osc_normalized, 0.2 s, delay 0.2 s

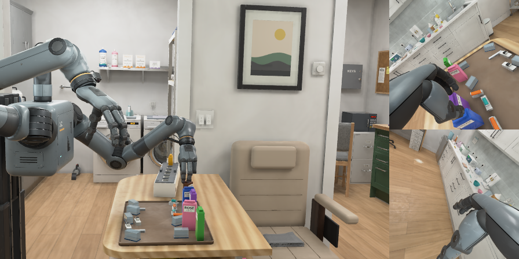R 349 -453 1260, 0 1 -100, 83 -56 0, 96, tips 17 -13 122, 29 106 123, 6 107 125, -18 107 121. L 568 104 1018, -2 -4 -100, -17 98 -3, 34, tips 17 -21 123, 26 -72 125, 6 -72 124, -13 -40 66. Base. Camera 520 -1507 1424, 5 99 -13, 100 -5 3

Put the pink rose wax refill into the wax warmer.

[0.000, 0.000, 0.000, 0.000, 0.000, 0.000, -1.00, 0.000, 0.000, 0.000, 0.000, 0.000, 0.000, 0.000, 0.000, 0.000, 0.000, 0.000, 0.000, 0.029, -0.323, -0.025, -0.003, 0.002, -0.187, 0.30, 0.000, 0.000, 0.000, 0.000, 0.000, 0.000, 0.000, 0.000, 0.000, 0.000, 0.000, 0.000, 0.000, 0.000, 0.000]
